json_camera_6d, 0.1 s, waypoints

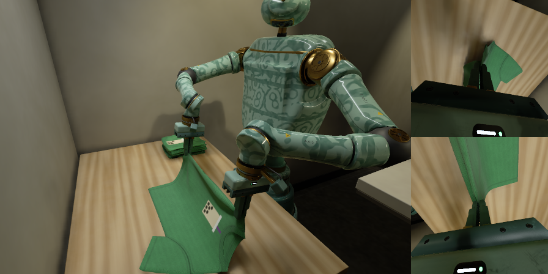R -73 61 899, -11 93 34, -90 5 -43, 4. L 91 200 578, -13 93 35, -90 4 -43, 4. Base. Camera 560, 0 -92 -40
{"right": {"position": [-0.073, 0.061, 0.899], "rotation": [0.418, 0.357, -0.835, -0.901, 0.049, -0.430], "gripper": 0.004}, "left": {"position": [0.091, 0.200, 0.578], "rotation": [0.417, 0.367, -0.832, -0.900, 0.039, -0.434], "gripper": 0.004}, "base": [0.000, 0.000, 0.000]}

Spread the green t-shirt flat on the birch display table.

{"right": {"position": [-0.083, 0.056, 0.888], "rotation": [0.420, 0.359, -0.834, -0.901, 0.050, -0.432], "gripper": 0.000}, "left": {"position": [0.081, 0.196, 0.568], "rotation": [0.417, 0.368, -0.831, -0.902, 0.050, -0.430], "gripper": 0.006}, "base": [0.000, 0.000, 0.000]}
